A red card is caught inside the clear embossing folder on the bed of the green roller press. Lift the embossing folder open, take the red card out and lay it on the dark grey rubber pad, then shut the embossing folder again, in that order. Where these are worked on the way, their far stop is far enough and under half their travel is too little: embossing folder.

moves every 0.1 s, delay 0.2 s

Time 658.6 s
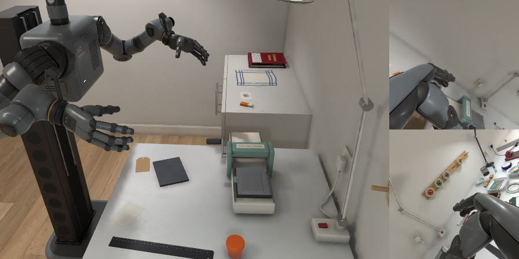C531 R451601437586530542540513409096t517487622i529606624m506607625r482607621e326624467 L496606574524534409407483469096t517513622i529394624m506393625r482393621e409631666

hold
R501499500501500499500
R503497502505500497500
R506492503512500492500e504505500
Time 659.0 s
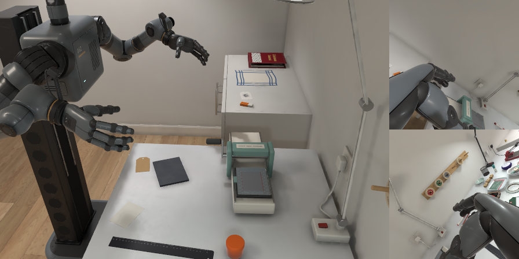C531 R451601437586530542540513409096t517487622i529606624m506607625r482607621e326624467 L496606574524534409407483469096t517513622i529394624m506393625r482393621e409631666

R510486504520500487500e507508499
R512481504529499482500e511513500
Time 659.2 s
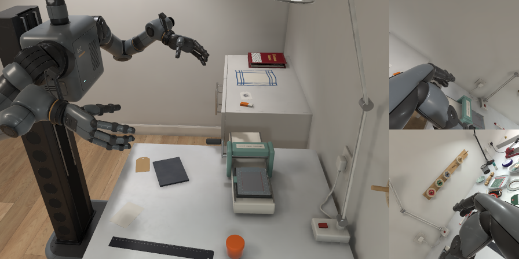C531 R453599438587521544541518411096t517487622i529606624m506607625r482607621e327626467 L496606574524534409407483469096t517513622i529394624m506393625r482393621e409631666

R514477502538498478500e515517500
R514474497546498476500e519519499
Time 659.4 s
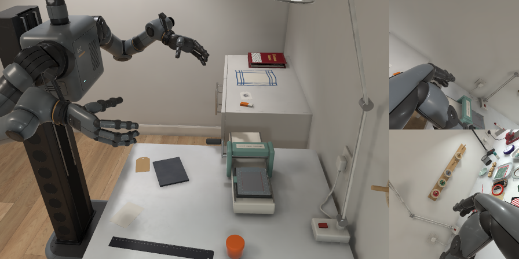C531 R456594439588500547545531416096t517487622i529606624m506607625r482607621e329628466 L496606574524534409407483469096t517513622i529394624m506393625r482393621e409631666

R514475490553497475500e523521499
R515480483561495473500e526522500
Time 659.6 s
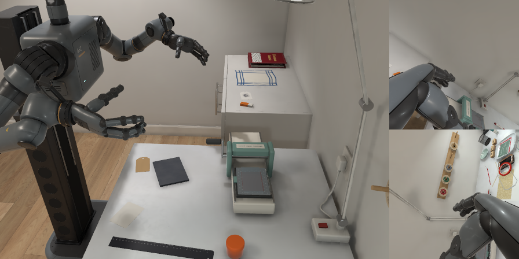C531 R459587438585468542553549431096t517487622i529606624m506607625r482607621e334632466 L496606574524534409407483469096t517513622i529394624m506393625r482393621e409631666

R517489476567493473500e529523501
R521502472572491475500
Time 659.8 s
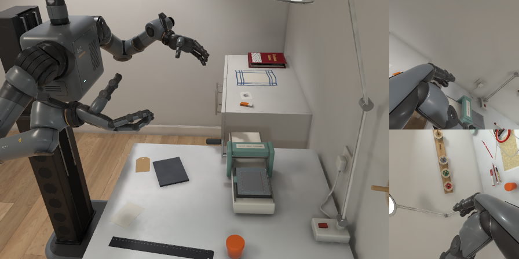C531 R462581434573436523567562460096t517487622i529606623m506607625r482607621e339637466 L496606574524534409407483469096t517513622i529394624m506393625r482393621e409631666

R527517472576488477500
R536533477579486480500
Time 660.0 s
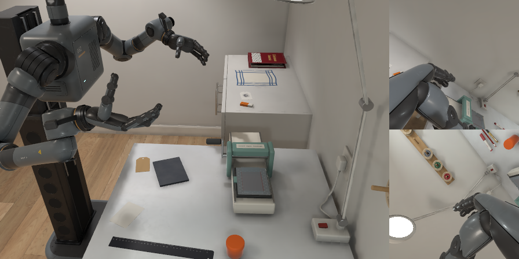C531 R465580428562421497578562489096t517487622i529606624m506607625r482607621e343640466 L496606574524534409407483469096t517513622i529394624m506393625r482393621e409631666

R546548488580485483500
R553559503579485487500
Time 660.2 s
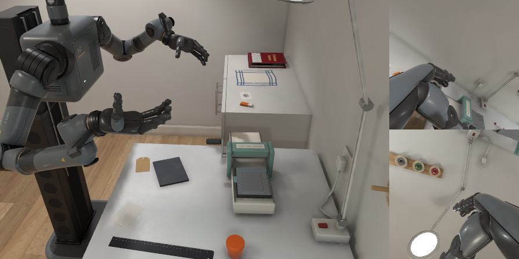C531 R471585421551426456586542529096t517487622i529606624m506607625r482607621e351645467 L496606573524534409407483469096t517513622i529394624m506393625r482393621e409631666

R558564522576485491500
R560566540573485496500e535508503
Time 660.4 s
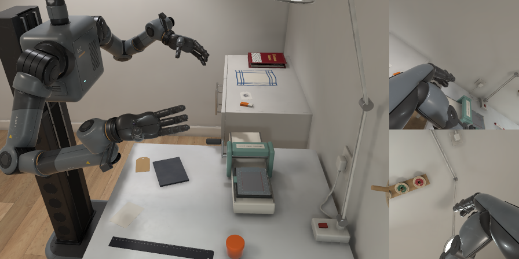C531 R485602418552467421583494556096t517487622i529606623m506607625r482607621e364651468 L496606573524534409407483469096t517513622i529394624m506393625r482393621e409631666

R557563555568486500500e532504500
R549557565561488504500e531503501
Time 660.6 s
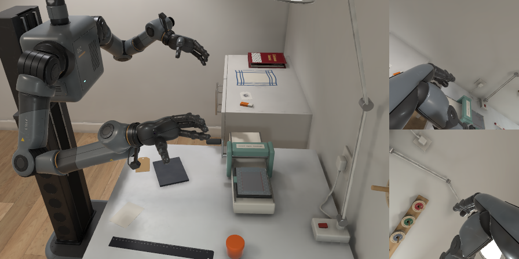C531 R499618427560511421575460552096t517487622i529606623m506607625r482607621e372653470 L496606574524534409407483469096t517513622i529394624m506393625r482393621e409631666

R541549570554489507500e529502502
R532540570547491510500e526500502
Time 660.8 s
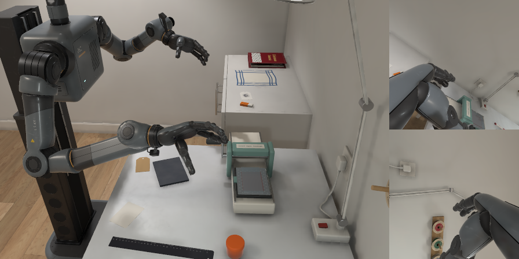C531 R508629438565538434572443539096t517487622i529606623m506607625r482607621e376654471 L496606574524534409407483469096t517513622i529394624m506393625r482393621e409631666

R523532565539492511500e522499502
R516525556530494510500e518499502
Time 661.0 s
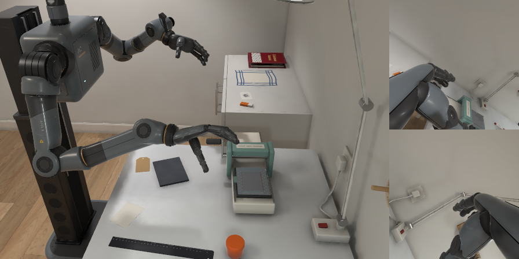C531 R518642458565568466575436516096t517487622i529606623m506607625r482607621e385655472 L496606574524534409407483469096t517513622i529394624m506393625r482393621e409631666

R510517543522496508500e513499501
R505511529515497506500e509499500
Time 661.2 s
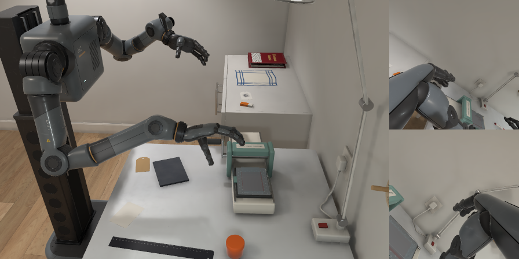C531 R522649472561578486579439505096t517487622i529606623m506607625r482607621e390654473 L496606574524534409407483469096t517513622i529394624m506393625r482393621e409631666

R502505515508498503500e504500499
R500502505
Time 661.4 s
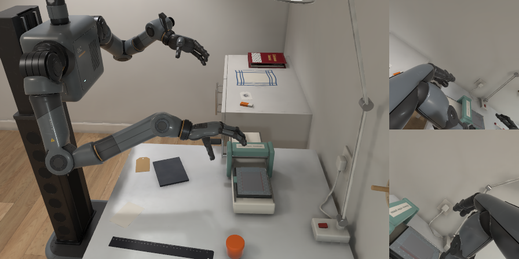C531 R523651479557582497582443499096t517487622i529606623m506607625r482607621e392654474 L496606574524534409407483469096t517513622i529394624m506393625r482393621e409631666

hold
hold
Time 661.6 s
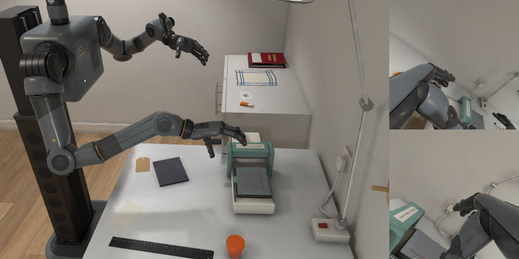C531 R523652481556583499583444498096t517487622i529606623m506607625r482607621e392654473 L496606574524534409407483469096t517513622i529394624m506393625r482393621e409631666

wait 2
R501511497t500503501i500497501m500496500r500496500
R503524495t500509502i499491501m500491500r501491500
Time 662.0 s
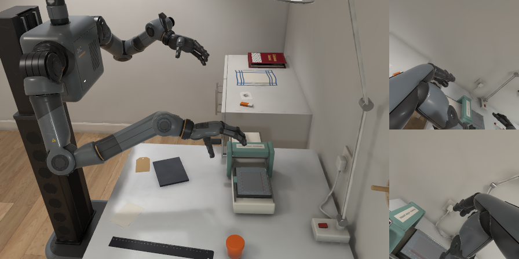C531 R523652481556583499583444499096t517487622i529606623m506607625r482607621e392654473 L496606574524534409407483469096t517513622i529394624m506393625r482393621e409631666

R505536493500499500500t500511502i499489501m500488500r501488500
R507542492t500511501i499488500m500488500r501488500
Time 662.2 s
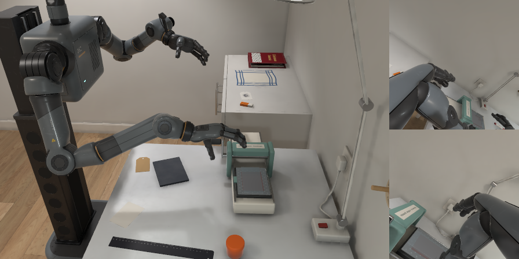C531 R523655480556583499583444499096t517488622i529604624m506605625r482605621e392655474 L496606574524534409407483469096t517513622i529394624m506393625r482393621e409631666

R511543493500499499500t500511500i499489500m500488500r501488500
R515539495t500509500i500495500m500495500r500495500
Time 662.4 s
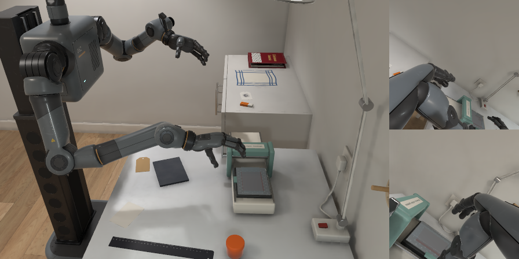C531 R525664478556583500583444499083t517497624i528596625m506597625r483597621e391655474 L496606574524534409407483469096t517513622i529394624m506393625r482393621e409631666

R517529497t500503500i500495500m500495500r500495500
R517519498t500503500m500497500
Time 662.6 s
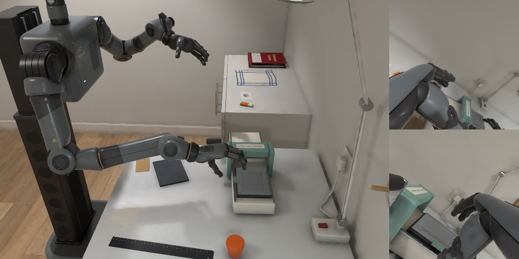C531 R527673477557582500582443500070t517503624i527589625m506590625r484589621e391655476 L496606573524534409407483469096t517513622i529394624m506393625r482393621e409631666

R515510499t500505500i500496500m500498500
R512502499t500500499i500499500m500498500
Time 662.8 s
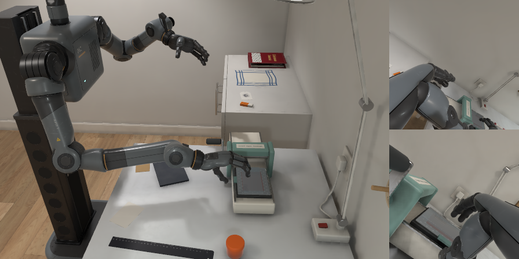C531 R532680476557582500582443500065t517505624i527587625m506588625r484587621e397655478 L496606574524534409407483469096t517513622i529394624m506393625r482393621e409631666

R509497500t500502500i500497500m500498500
R507495500t500507500i500497500r501494500
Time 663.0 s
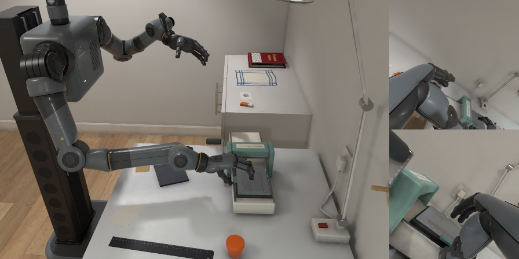C531 R534681476557582500582443500063t517506624i527585625m506587625r484587621e398655479 L496606574524534409407483469096t517513622i529394624m506393625r482393621e409631666

R507492500i500496500m500498500r501493500
R507489499
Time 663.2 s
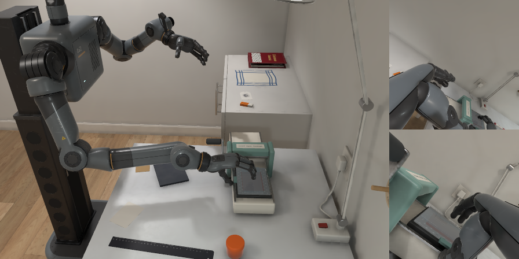C531 R536680476556583500583444500067t517501623i527584625m506585625r484585621e401654479 L496606574524534409406483469096t517513622i529394624m506393625r482393621e409631666

R509485499499500499500t500512501i500499500r500502500
R510483500499500500500t500507500i500504500m500501500r499506500
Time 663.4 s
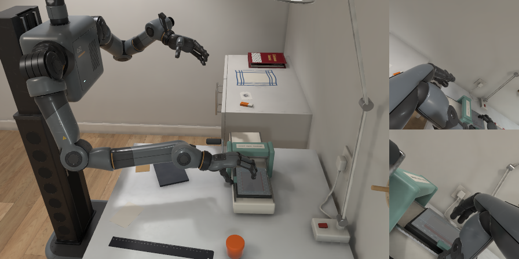C531 R537678476556583500583444500065t517502623i527582625m506585625r484580621e402654478 L496606574524534409406483469096t517513622i529394624m506393625r482393621e409631666

R510478500t500504500
R509474500500500501500
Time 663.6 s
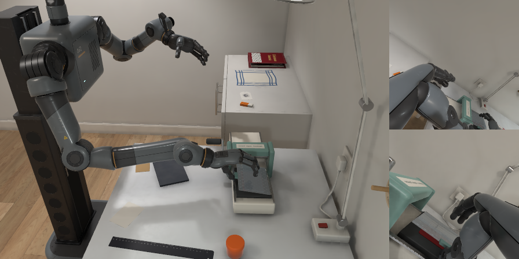C531 R539674476556583500583444500059t517508624i527582625m506584625r484583621e404653477 L496606574524534409407483469096t517513622i529394624m506393625r482393621e409631666

R513472500m500501500
R518472500500500501500
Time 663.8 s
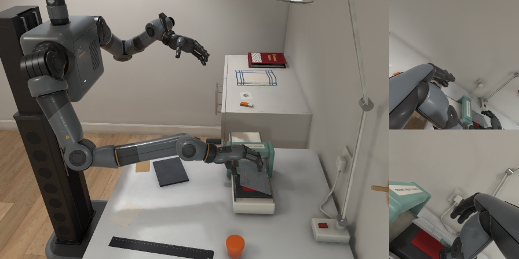C531 R541669476556583500583444500061t517508623i527585625m506585625r484586621e406652476 L496606574524534409407483469096t517513622i529394624m506393625r482393621e409631666

R522473500500500502500
R526475499
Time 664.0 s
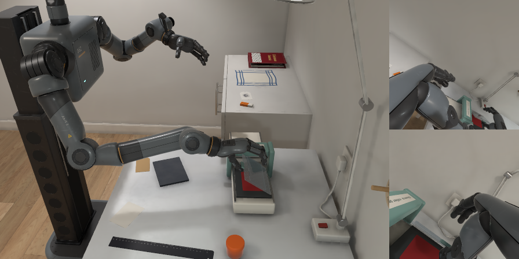C531 R545663476555583500583445500061t517508623i527585625m506586625r484586621e411649474 L496606574524534409407483469096t517513622i529394624m506393625r482393621e409631666

R530479499500500501500
R532483499500500501500
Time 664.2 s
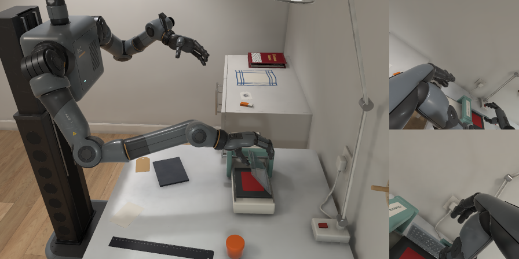C531 R551657476554584500584446500061t517508623i527585625m506586625r484586621e417646473 L496606574524534409407483469096t517513622i529394624m506393625r482393621e409631666

R532489499500500501500
R531494499500500501500
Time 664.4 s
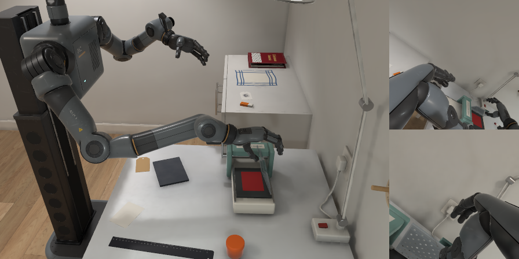C531 R558654475553585500585447500061t517508623i527585625m506586625r484586621e425641474 L496606573524534409407483469096t517513622i529394624m506393625r482393621e409631666

R528498500
R524500500t500501500
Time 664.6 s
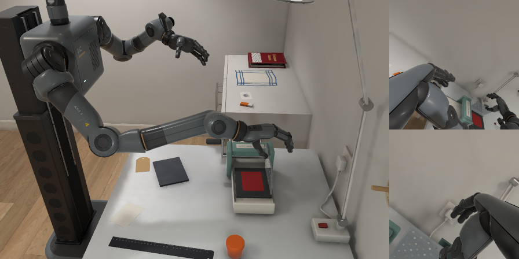C531 R565652475552585500585448500061t517508623i527585625m506586625r484586621e431636475 L496606574524534409407483469096t517513622i529394624m506393625r482393621e409631666

R517502499
R507501499500500501500
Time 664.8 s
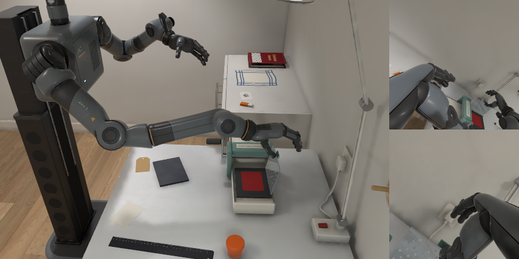C531 R569652475552585500585448500061t517508623i527585625m506586625r484586621e434634476 L496606574524534409407483469096t517513622i529394624m506393625r482393621e409631666

R490502500
R474502500
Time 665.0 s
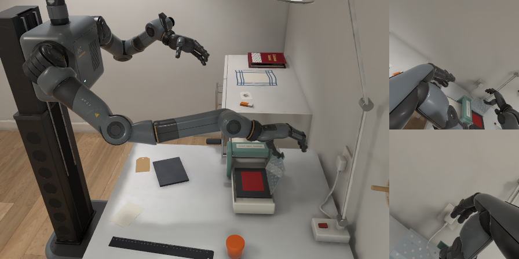C531 R573653475552585500585448500061t517508623i527585625m506586625r484586621e438631478 L496606574524534409407483469096t517513622i529394624m506393625r482393621e409631666

R460503499500501501500t500499500
R452505500
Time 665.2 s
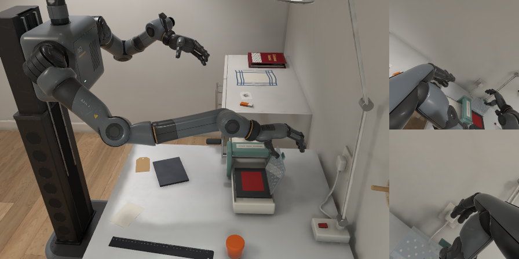C531 R567653475551586500586449500061t517509623i527585625m506586625r484586621e434635476 L496606574524534409407483469096t517513622i529394624m506393625r482393621e409631666

R452514501500500503500
R457523501500499504500
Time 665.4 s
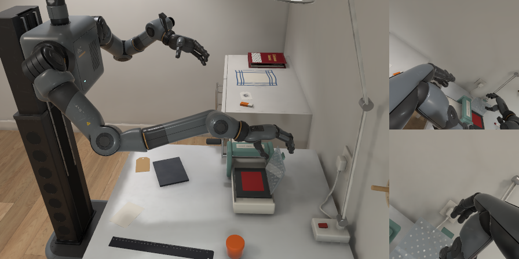C531 R557654475551586500586449500061t517508623i527585625m506586625r484586621e424641473 L496606573524534409406483469096t517513622i529394624m506393625r482393621e409631666

R462532501500500505500
R467538500500500505500
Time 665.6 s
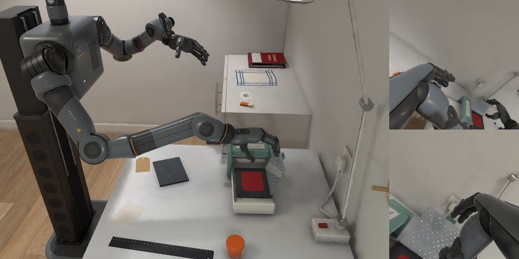C531 R547659475548587500587452500061t517508623i527585625m506586625r484586621e416646472 L496606574524534409406483469096t517513622i529394624m506393625r482393621e409631666

R474542501500500505500
R481542500500500505500
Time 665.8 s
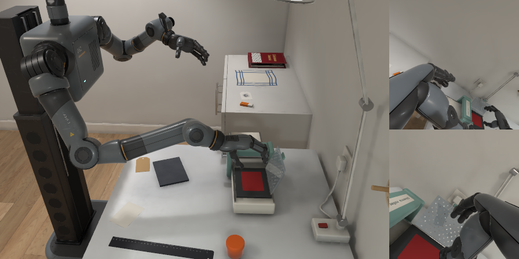C531 R541665475546589499589454500061t517508623i527585625m506586625r484586621e412648472 L496606574524534409406483469096t517513622i529394624m506393625r482393621e409631666

R491536500
R499528501500500502500
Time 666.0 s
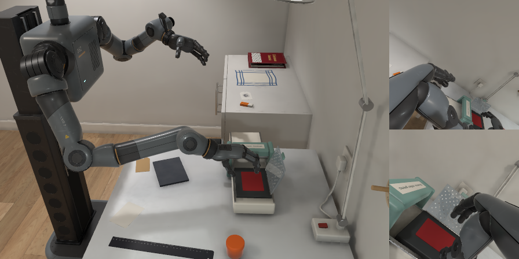C531 R536674475543590499590457500061t517508623i527585625m506586625r484586621e406651472 L496606574524534409407483469096t517513622i529394624m506393625r482393621e409631666

R501515501
hold
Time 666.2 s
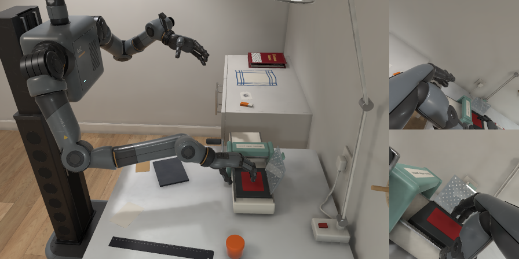C531 R535683475541591499591459500061t517508623i527585625m506586625r484586621e404652474 L496606574524534409407483469096t517513622i529394624m506393625r482393621e409631666

hold
hold
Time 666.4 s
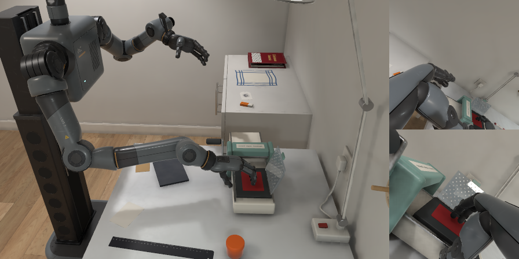C531 R535684476540591499591460500062t517507623i527585625m506586625r484586621e404652475 L496606574524534409407483469096t517513622i529394624m506393625r482393621e409631666

R500500500
R500502500
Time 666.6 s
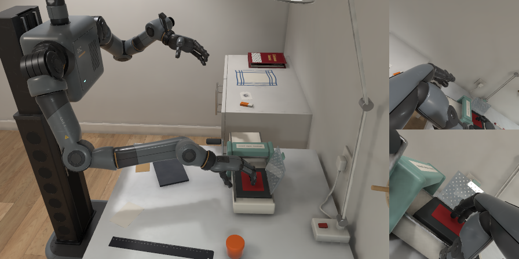C531 R535684476540591499591460500062t517508623i527585625m506586625r484586621e404652475 L496606574524534409407483469096t517513622i529394624m506393625r482393621e409631666

R500504500
R500505500
R500505500
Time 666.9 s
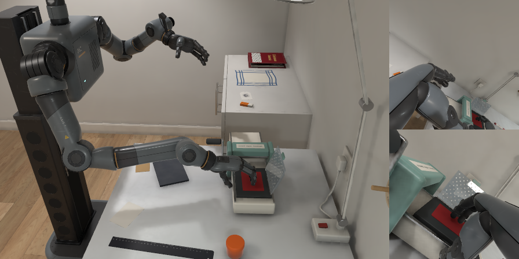C531 R535685476540591499591460500062t517508623i527585625m506586625r484586621e404652475 L496606574524534409407483469096t517513622i529394624m506393625r482393621e409631666

R500504500
R500505500
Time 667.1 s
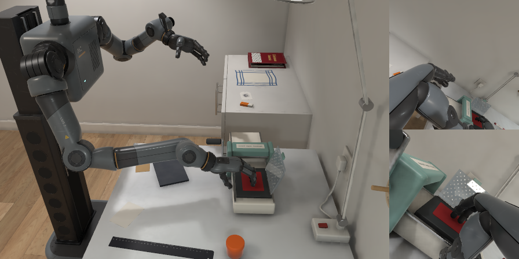C531 R535686476540591499591460500062t517508623i527585625m506586625r484586621e404652475 L496606574524534409407483469096t517513622i529394624m506393625r482393621e409631666

R500500500
hold
